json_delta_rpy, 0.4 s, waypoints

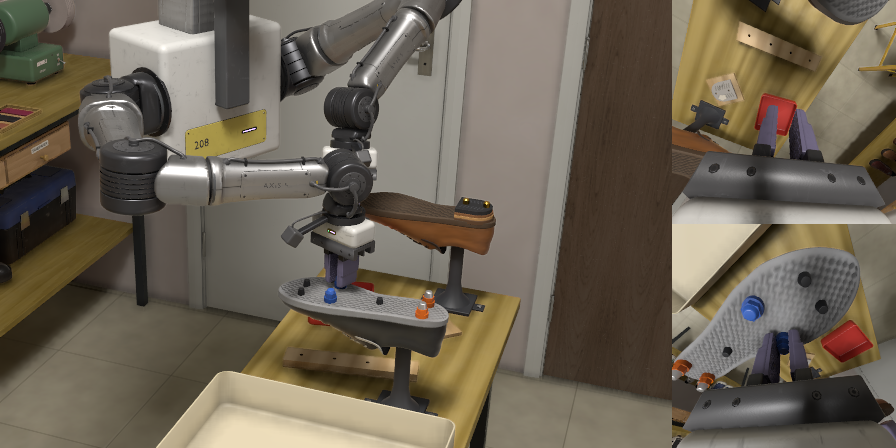R 553 -150 221, 0 0 -100, -100 -2 0, 15. L 442 -21 271, 18 -19 -96, -71 -70 0, 18. Base. Camera 1586 -1257 1004, -63 66 -42, 72 70 3

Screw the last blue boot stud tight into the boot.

{"right": {"position": {"x": 0.4, "y": 1.4, "z": 1.0}, "rotation": {"roll": 0.0, "pitch": 0.0, "yaw": -13.4}, "grip": 0.32}, "left": {"position": {"x": -0.2, "y": 0.4, "z": -0.3}}, "base": {"forward": 0.2, "left": 0.1, "turn_left": 0.0}}
